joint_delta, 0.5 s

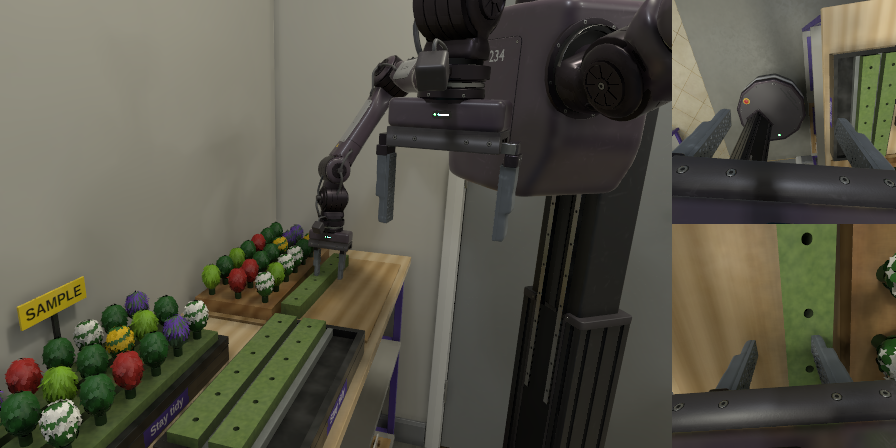R joints 39 93 -94 100 -32 -3 37, 251 -490 55, 5 6 -100, 83 -55 1, 56. L joints 157 62 -135 137 -83 31 -159, 332 258 417, 0 0 -100, 72 -70 0, 110. Torso joints 836. Base. Camera 566 690 546, -26 -93 -28, -96 26 2

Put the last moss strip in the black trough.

R518513531495448522496499 L500499500500500500500500 B500500500
